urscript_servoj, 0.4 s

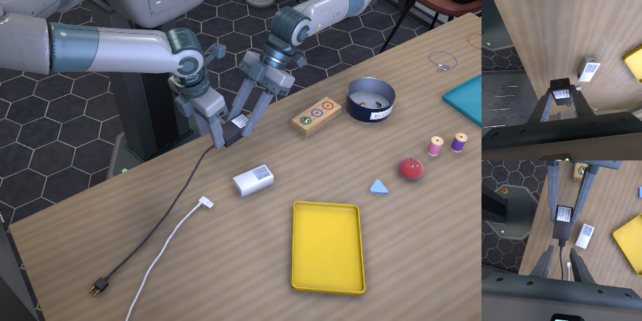R joints 116 51 -122 123 -78 62 -23, 504 -226 142, 1 19 -98, 100 -4 0, 42. L joints 76 20 -83 112 80 -60 -3, 501 -135 110, -3 -60 -80, 100 -5 0, 45. Torso joints 628. Camera 1097 -700 922, -48 45 -75, 70 71 -1
servoj([2.0308, 0.8952, -2.1290, 2.1512, -1.3552, 1.0816, -0.4039]) # right
rq_move(171) # right
servoj([1.3188, 0.3510, -1.4417, 1.9463, 1.4018, -1.0472, -0.0606]) # left
rq_move(166) # left
set_torso([0.628])

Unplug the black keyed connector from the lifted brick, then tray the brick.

servoj([2.0192, 0.8906, -2.1305, 2.1535, -1.3686, 1.0678, -0.3939]) # right
servoj([1.3184, 0.3537, -1.4403, 1.9485, 1.4004, -1.0457, -0.0607]) # left
rq_move(186) # left
